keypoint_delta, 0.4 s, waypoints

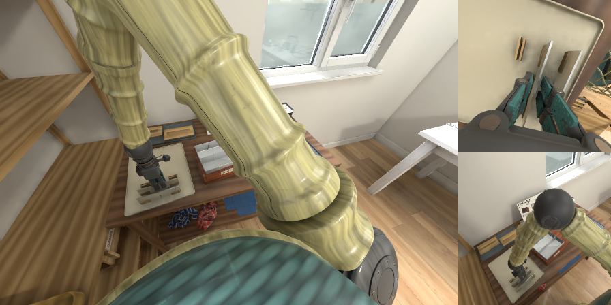R -320 602 389, 0 100 0, 37 0 -93, 18. Head -33 46. Camera 652, 0 72 70, 100 0 0

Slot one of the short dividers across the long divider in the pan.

R500502500500499500500499500 E501500
